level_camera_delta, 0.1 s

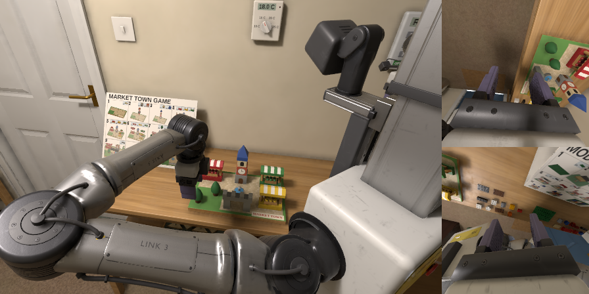R 543 308 689, 0 100 0, 94 0 33, 51. L -73 466 493, 1 100 0, 17 0 99, 60. Base. Camera 676, 1 56 83, 100 -1 0

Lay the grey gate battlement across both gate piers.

R500500500500500500500 L480500487499500501500 B500500500
